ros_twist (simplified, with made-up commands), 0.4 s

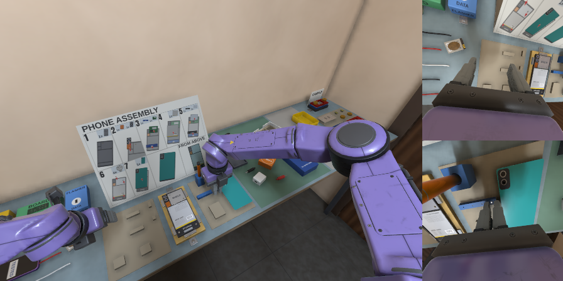R 548 -134 826, 0 0 -100, 25 -97 0, 9. L 456 224 909, 49 -3 -87, 22 -96 15, 70. Base. Camera 132 -19 1450, 73 -17 -66, -22 -97 0

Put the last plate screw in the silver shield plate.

right_twist: {linear: {x: 0.001, y: 0.000, z: -0.001}, angular: {x: 0.00, y: 0.00, z: -0.02}}
right_gripper: {position: 0.001}
left_twist: {linear: {x: 0.000, y: 0.000, z: 0.000}, angular: {x: 0.00, y: 0.00, z: 0.00}}
left_gripper: {position: 0.070}
cmd_vel: {linear: {x: 0.000, y: 0.000}, angular: {z: 0.000}}
